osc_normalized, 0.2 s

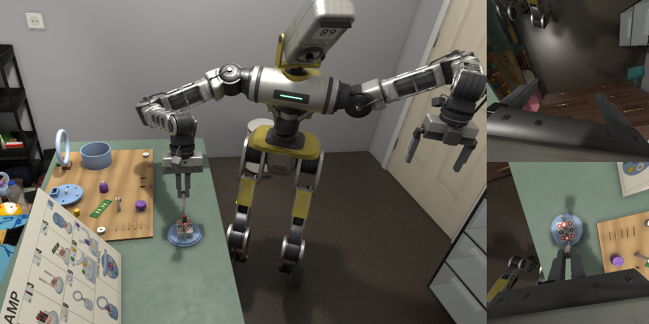R 457 -248 135, 19 9 -98, 41 -91 0, 11. L 357 401 333, 0 0 -100, 0 100 0, 110. Base. Camera 1208 40 798, -82 -13 -56, -22 97 9

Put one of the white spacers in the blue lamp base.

[-0.003, 0.001, -0.006, 0.000, 0.000, 0.000, 1.00, 0.000, 0.000, 0.000, 0.000, 0.000, 0.000, -1.00, 0.000, 0.000, 0.000]
